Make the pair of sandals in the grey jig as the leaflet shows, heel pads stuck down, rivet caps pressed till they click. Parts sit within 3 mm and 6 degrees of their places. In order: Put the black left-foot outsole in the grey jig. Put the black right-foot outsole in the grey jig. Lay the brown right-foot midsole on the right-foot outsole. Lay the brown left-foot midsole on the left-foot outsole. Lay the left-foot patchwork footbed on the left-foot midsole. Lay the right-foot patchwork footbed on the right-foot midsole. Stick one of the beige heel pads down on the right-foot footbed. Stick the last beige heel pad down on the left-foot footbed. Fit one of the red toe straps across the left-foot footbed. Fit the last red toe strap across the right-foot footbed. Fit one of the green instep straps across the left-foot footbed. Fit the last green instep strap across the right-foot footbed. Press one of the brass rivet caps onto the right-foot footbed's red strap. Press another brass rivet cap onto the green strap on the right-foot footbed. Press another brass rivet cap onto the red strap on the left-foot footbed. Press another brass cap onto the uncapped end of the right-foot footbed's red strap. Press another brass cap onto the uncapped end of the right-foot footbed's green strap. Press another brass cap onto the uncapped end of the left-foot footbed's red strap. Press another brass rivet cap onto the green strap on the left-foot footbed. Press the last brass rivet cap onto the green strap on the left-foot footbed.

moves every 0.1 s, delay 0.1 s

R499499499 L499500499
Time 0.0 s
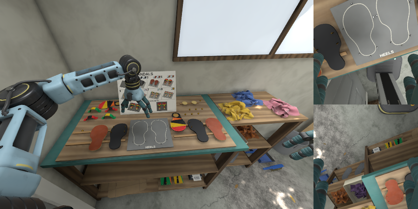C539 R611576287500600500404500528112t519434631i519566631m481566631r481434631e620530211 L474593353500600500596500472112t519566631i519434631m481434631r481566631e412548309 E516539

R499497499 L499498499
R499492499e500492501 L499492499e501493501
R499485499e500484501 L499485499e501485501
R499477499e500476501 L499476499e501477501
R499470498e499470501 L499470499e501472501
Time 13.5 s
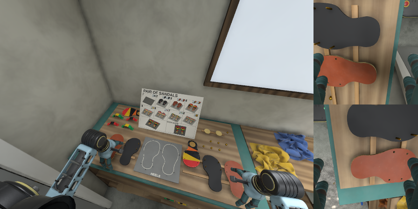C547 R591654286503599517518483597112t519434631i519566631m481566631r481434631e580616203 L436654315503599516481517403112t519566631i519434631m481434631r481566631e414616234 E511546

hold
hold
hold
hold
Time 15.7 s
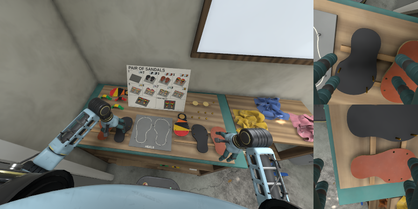C553 R586651295502599517511483598112t519434631i519566631m481566631r481434631e582614210 L440654319501600500400501495079t519548631i519453631m481453631r481548631e400605254 E506553

L501508499500511500500
L500504499500505500500
hold
L500500499
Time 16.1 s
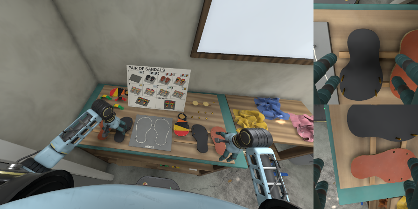C553 R586651295502599517511483598112t519434631i519566631m481566631r481434631e582614210 L440657320500600500401500512079t519548631i519453631m481453631r481548631e399604255 E506553

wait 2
L501507500
L502515500501499500500
L503525501
L503532501501499499500
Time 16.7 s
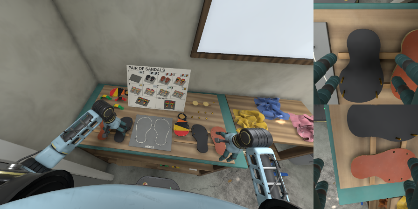C553 R586651295502599517511483598112t519434631i519566631m481566631r481434631e582614210 L440660320500600500401500512079t519548631i519453631m481453631r481548631e400605255 E506553

L502531500501499499500
L501525500
L501518499
L500513499
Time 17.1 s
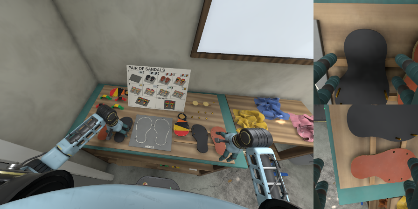C553 R586651295502599517511483598112t519434631i519566631m481566631r481434631e582614210 L441670320500600500401500511079t519548631i519453631m481453631r481548631e402607254 E506553

hold
hold
hold
hold
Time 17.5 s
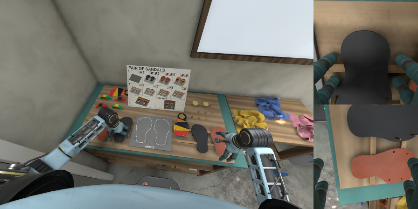C553 R586651295502599517511483598112t519434631i519566631m481566631r481434631e582614210 L441672320500600501401500511079t519548631i519453631m481453631r481548631e402607254 E506553

Lt500495500i500505500m500505500r500496500
hold
Lt500495500r500496500
Lt500495500i500505500m500500499r500496500
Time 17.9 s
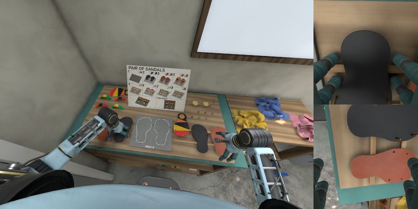C553 R586651295502599517511483598112t519434631i519566631m481566631r481434631e582614210 L441672320500600501401500511071t519543631i519457631m481456631r481545631e402607254 E506553

Lt500495500i500505500m500499500r500495500
Lt500495500i500505500
Lt500495500i500505500r500501500
Lt500495500i500501500r500501500
Lt500498500i500504500m500505500r500495500
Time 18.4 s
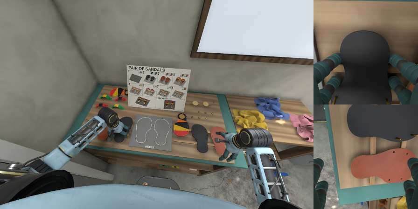C553 R586651295502599517511483598112t519434631i519566631m481566631r481434631e582614210 L441672320500600501401500511061t519537631i519460631m481454631r481543631e402607254 E506553

Lt500494499i500511499m500512500r500488499
Lt500490498i500519497m500519499r500482498
Lt500489498i500519497r500483498
Lt500490499
L500497499i500516498m500514499
